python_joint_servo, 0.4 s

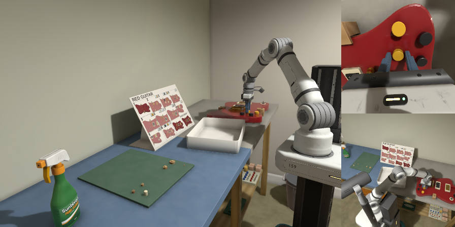R joints 129 40 86 0 54 -50, -318 -473 68, 0 0 -100, 98 19 0, 35. Torso joints 513. Base. Camera 1174 203 501, -70 -66 -26, -68 74 -5
arm.servo_j([2.246, 0.691, 1.510, 0.004, 0.941, -0.873])
arm.gripper.move(0.035)
torso.move(0.513)
base.move(0.000, 0.000, 0.000)

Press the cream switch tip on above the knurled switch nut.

arm.servo_j([2.218, 0.617, 1.554, 0.004, 0.970, -0.844])
base.move(0.000, 0.000, 0.001)
